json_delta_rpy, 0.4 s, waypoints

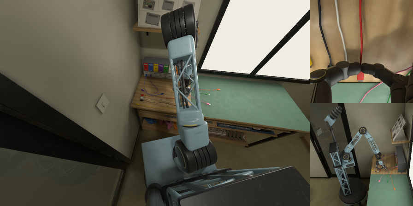R 574 -218 806, 0 -14 -99, 93 -36 5, 0, tips 0 -12 158, 30 118 163, 0 8 161, -30 115 166. Base. Camera 11 188 1627, 56 -12 -82, -21 -98 0

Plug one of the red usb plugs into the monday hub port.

{"arm": {"position": {"x": 0.6, "y": 0.0, "z": 10.3}, "rotation": {"roll": 0.0, "pitch": 0.1, "yaw": 0.0}, "thumb": {"thumb_x": 0.0, "thumb_y": 8.5, "thumb_z": -5.0}, "index": {"index_x": 0.0, "index_y": -0.4, "index_z": -0.7}, "middle": {"middle_x": 0.0, "middle_y": -13.0, "middle_z": -8.0}, "ring": {"ring_x": 0.0, "ring_y": 3.7, "ring_z": -2.8}}, "base": {"forward": 0.2, "left": 0.0, "turn_left": 0.0}}
